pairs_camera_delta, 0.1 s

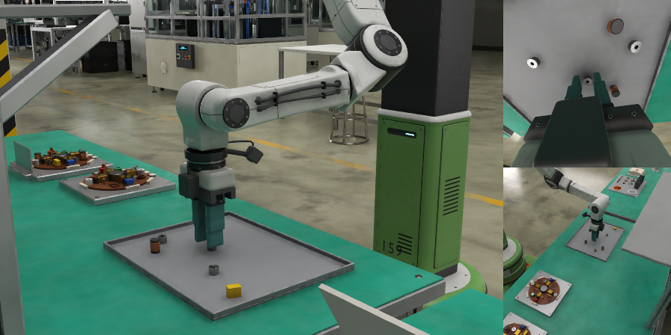R -72 116 1079, 2 97 25, -61 -19 77, 26. Base. Camera 411, -1 -97 -25

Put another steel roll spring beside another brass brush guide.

position x=+0 y=+6 z=+1 rotation rx=+0.0 ry=+0.0 rz=+0.1 | base forward=+0 left=+0 turn_left=+0.0
